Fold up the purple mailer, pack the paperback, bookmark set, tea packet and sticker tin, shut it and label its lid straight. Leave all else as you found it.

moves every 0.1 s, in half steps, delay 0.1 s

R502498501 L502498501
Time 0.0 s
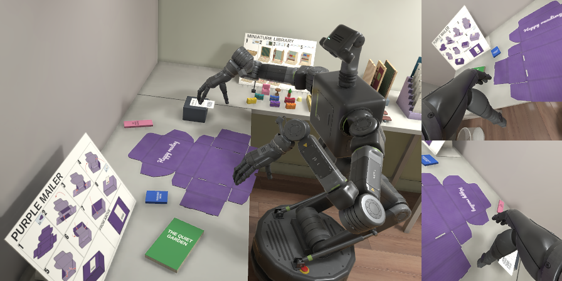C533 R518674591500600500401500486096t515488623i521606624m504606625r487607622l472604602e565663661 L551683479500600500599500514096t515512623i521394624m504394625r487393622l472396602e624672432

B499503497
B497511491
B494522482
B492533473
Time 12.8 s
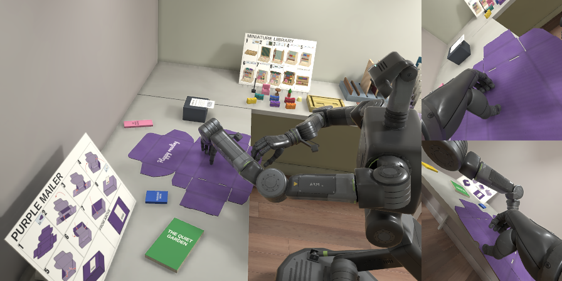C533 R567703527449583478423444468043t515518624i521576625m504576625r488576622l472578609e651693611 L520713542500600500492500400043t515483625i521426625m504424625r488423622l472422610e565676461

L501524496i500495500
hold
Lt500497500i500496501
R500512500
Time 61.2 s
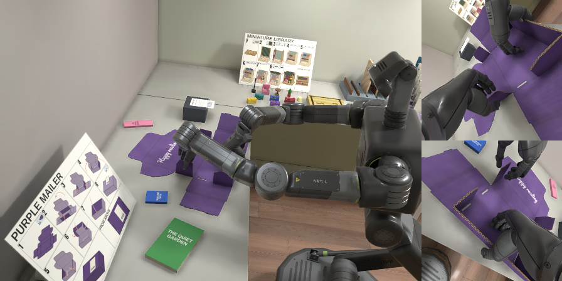C533 R541711527531595494405531509058t515510624i521582625m504583625r488584621l472586610e604676582 L496701515480598506470500405022t515473624i521435625m504436625r488440622l473436609e559663449

Ri501513500 Lt500496500i500504500m500505500r500506500l500504500
Lt500496500i500504500m500505500r500506500l500504500
Rt499500501 Lt500496500i500505500m500505500l500504500
Ri501513500 Lt500496500i500505500m500505500l500504500
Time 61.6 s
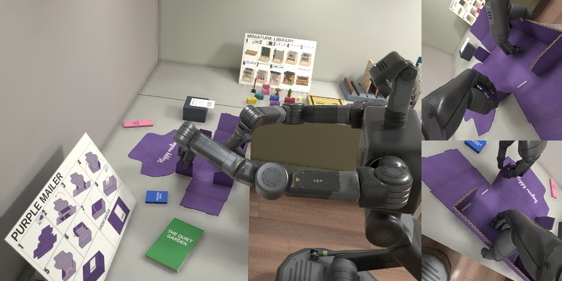C533 R541711527531595495405531509058t515510624i521582625m504584625r488584621l472586610e604676582 L495701515480598506470500405011t515468624i521440625m504443625r488447622l472442609e559662450

Lt500496500i500505500m500505500l500504500
Ri501514499 Lt500495500i500505500m500505500l500504500
L504498498502498507500t500495500i500505500
Rm500505502 L514496496506498521500t500495498i500502499m500501499r500503499l500504500e498532429
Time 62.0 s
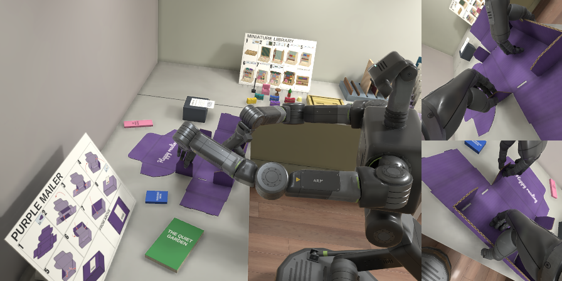C533 R541710527531595494405532509059t515509625i521583625m504584625r488584621l472586610e604676582 L496701515480598506470500405002t515464625i521446626m504448626r488448622l472447609e559663448

Rt500502500i501514499 L522496490509500529500t501485494i499506497m500504497
Ri501514499 L528494490511502533500t503475489i499511495m501507496r501504498
Rt500502499i501514499 L529496491512500535500t504474488i499512494m501508496r501505498
Rm500506501 L531498492512500537500i499513495m501509496l500501500
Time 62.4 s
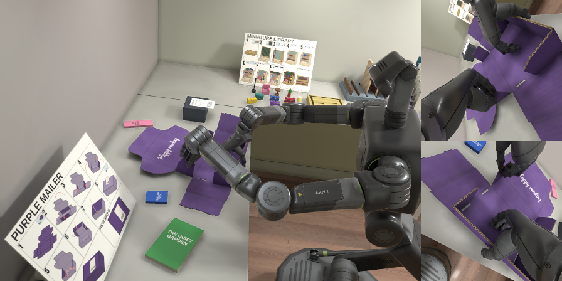C533 R541710527531595495405531509059t514510625i521584625m504584625r488584621l472586610e604676582 L499700513460591512471499404000t514461624i520448625m504448625r488449622l472450609e560672430

L532500491514500536500t504474489
Rt501500500 L535502491511500530500
L536504489509500524500i501512494
Ri500513499 L538508490505500515500
